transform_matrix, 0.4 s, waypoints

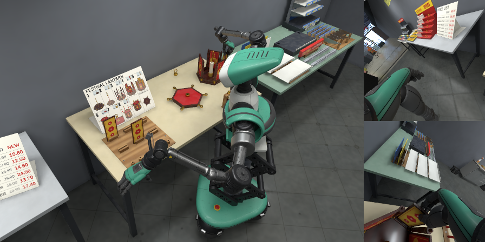R 117 -763 197, 8 0 -100, -90 -44 -7, 2, tips 15 37 125, 23 54 126, 5 52 125, -10 43 56, -22 42 51. L 493 553 331, 1 0 -100, -89 -45 -1, 96, tips 15 12 123, 21 -106 124, 4 -106 125, -13 -107 122, -28 -104 102. Base. Camera 253 1182 1323, 7 -72 -69, -99 -12 3
right matrix: 0.435 -0.897 0.082 0.117 -0.900 -0.436 -0.003 -0.763 0.038 -0.072 -0.997 0.197; gripper: 0.002; thumb: 0.015 0.037 0.125; index: 0.023 0.054 0.126; middle: 0.005 0.052 0.125; ring: -0.010 0.043 0.056; little: -0.022 0.042 0.051
left matrix: 0.447 -0.895 0.011 0.493 -0.895 -0.447 0.001 0.553 0.004 -0.011 -1.000 0.331; gripper: 0.096; thumb: 0.015 0.012 0.123; index: 0.021 -0.106 0.124; middle: 0.004 -0.106 0.125; ring: -0.013 -0.107 0.122; little: -0.028 -0.104 0.102
base: 0.000 0.000 0.000

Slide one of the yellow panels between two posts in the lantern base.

right matrix: 0.433 -0.898 0.081 0.121 -0.901 -0.435 -0.003 -0.762 0.038 -0.072 -0.997 0.190; gripper: 0.000; thumb: 0.014 0.048 0.121; index: 0.023 0.050 0.123; middle: 0.006 0.045 0.122; little: -0.021 0.042 0.051
left matrix: 0.447 -0.895 0.011 0.494 -0.895 -0.447 0.001 0.553 0.004 -0.010 -1.000 0.330
